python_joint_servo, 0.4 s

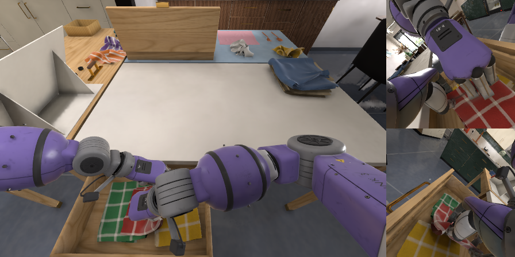R joints 87 16 -97 123 41 -67 18, 267 109 766, 9 -12 -99, 0 99 -12, 1, tips 15 43 122, 21 58 125, 4 59 125, -12 55 122. L joints 111 61 -119 124 83 -24 -36, 353 109 766, 9 -6 -99, -1 100 -6, 3, tips 16 -41 122, 20 -58 124, 4 -59 124, -12 -56 122. Torso joints 377. Base. Head 0 50. Camera 180 0 1252, 64 0 -77, 0 -100 0
right.servo_j([1.519, 0.285, -1.696, 2.155, 0.708, -1.170, 0.314])
right.gripper.move(0.001)
right.move_thumb(0.015, 0.043, 0.122)
right.move_index(0.021, 0.058, 0.125)
right.move_middle(0.004, 0.059, 0.125)
right.move_ring(-0.012, 0.055, 0.122)
left.servo_j([1.935, 1.068, -2.077, 2.170, 1.451, -0.423, -0.621])
left.gripper.move(0.003)
left.move_thumb(0.016, -0.041, 0.122)
left.move_index(0.020, -0.058, 0.124)
left.move_middle(0.004, -0.059, 0.124)
left.move_ring(-0.012, -0.056, 0.122)
torso.move(0.377)
base.move(0.000, 0.000, 0.000)
head.move(-0.002, 0.872)

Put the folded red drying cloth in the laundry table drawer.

right.servo_j([1.503, 0.343, -1.733, 2.164, 0.689, -1.164, 0.287])
right.gripper.move(0.000)
right.move_thumb(0.016, 0.050, 0.120)
right.move_index(0.021, 0.052, 0.123)
right.move_middle(0.004, 0.056, 0.124)
left.servo_j([1.850, 0.973, -2.051, 2.121, 1.314, -0.371, -0.490])
left.gripper.move(0.000)
left.move_thumb(0.017, -0.047, 0.120)
left.move_index(0.021, -0.053, 0.123)
left.move_middle(0.004, -0.057, 0.124)
head.move(0.000, 0.869)
